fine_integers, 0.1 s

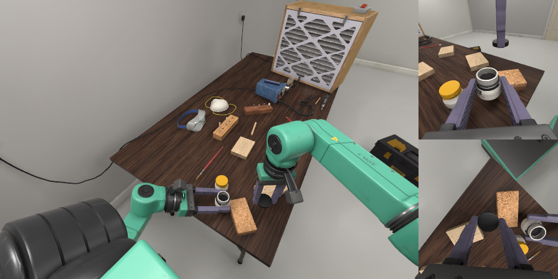R 428 111 105, -1 0 -100, -67 75 1, 40. L 372 211 58, 71 -63 -31, -66 -75 0, 45. Camera 116 54 606, 55 46 -70, 64 -77 0
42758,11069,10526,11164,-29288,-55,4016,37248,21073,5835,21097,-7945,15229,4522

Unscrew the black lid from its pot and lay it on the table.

45376,8698,7636,9647,-29926,32,28,36865,25658,6040,21585,-7342,15645,3522
